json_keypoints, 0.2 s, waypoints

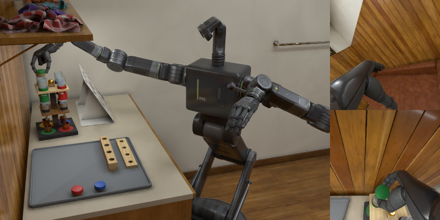R 473 -751 1179, 30 15 -94, 46 -89 1, 38, tips 16 19 124, 24 72 125, 6 72 125, -10 42 56, -22 42 51. L 497 287 1136, 50 0 -87, -87 0 -50, 96, tips 15 12 123, 21 -106 124, 4 -106 125, -13 -107 122, -28 -104 102. Base. Camera 1565 671 1665, -78 -49 -38, -54 84 1
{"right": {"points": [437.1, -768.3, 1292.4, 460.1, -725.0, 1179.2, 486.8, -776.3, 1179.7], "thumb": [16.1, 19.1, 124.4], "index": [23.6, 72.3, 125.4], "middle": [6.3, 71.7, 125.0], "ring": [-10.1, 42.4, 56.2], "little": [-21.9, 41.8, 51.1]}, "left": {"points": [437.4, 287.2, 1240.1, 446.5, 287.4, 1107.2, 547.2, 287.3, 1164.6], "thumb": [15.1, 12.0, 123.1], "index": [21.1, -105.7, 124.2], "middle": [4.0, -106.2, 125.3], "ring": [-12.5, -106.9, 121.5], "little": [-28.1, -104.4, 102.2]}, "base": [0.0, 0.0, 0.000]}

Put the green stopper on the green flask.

{"right": {"points": [437.3, -766.2, 1292.7, 463.6, -729.2, 1179.5, 483.7, -767.8, 1179.9], "thumb": [18.1, 41.3, 119.3], "index": [22.7, 61.1, 123.3], "middle": [6.1, 61.8, 122.0], "ring": [-10.6, 41.9, 56.7], "little": [-21.3, 41.0, 51.8]}, "left": {"points": [437.4, 287.5, 1240.1, 446.5, 287.5, 1107.1, 547.2, 287.5, 1164.6]}}
